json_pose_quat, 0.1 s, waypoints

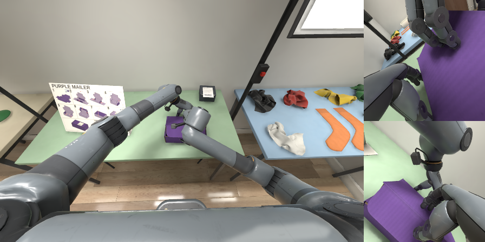R 500 -40 141, 3 1 -100, 100 8 3, 47, tips 17 20 125, 26 79 126, 6 87 125, -16 90 121. L 634 -37 57, 0 0 -100, -3 100 0, 91, tips 17 7 123, 28 -100 125, 6 -101 125, -17 -101 121. Base. Head -1 52. Camera 124 -2 662, 62 -1 -79, -2 -100 0
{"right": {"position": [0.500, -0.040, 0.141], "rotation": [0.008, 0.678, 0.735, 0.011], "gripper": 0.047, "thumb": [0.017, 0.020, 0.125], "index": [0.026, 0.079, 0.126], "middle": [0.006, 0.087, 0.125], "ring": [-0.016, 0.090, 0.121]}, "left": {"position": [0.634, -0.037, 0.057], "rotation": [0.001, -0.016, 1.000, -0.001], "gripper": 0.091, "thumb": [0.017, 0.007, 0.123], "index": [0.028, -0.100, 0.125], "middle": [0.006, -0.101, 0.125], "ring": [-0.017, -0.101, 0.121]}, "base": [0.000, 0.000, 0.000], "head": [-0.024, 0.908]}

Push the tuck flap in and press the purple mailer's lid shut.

{"right": {"position": [0.509, -0.041, 0.133], "rotation": [0.025, 0.673, 0.738, 0.036], "gripper": 0.020, "thumb": [0.018, 0.033, 0.121], "index": [0.025, 0.067, 0.123], "middle": [0.006, 0.072, 0.123], "ring": [-0.015, 0.076, 0.121]}, "left": {"position": [0.634, -0.038, 0.056], "rotation": [-0.001, -0.022, 1.000, -0.002], "thumb": [0.017, 0.007, 0.124], "index": [0.028, -0.101, 0.124], "middle": [0.006, -0.100, 0.125], "ring": [-0.017, -0.100, 0.121]}, "head": [-0.027, 0.908]}
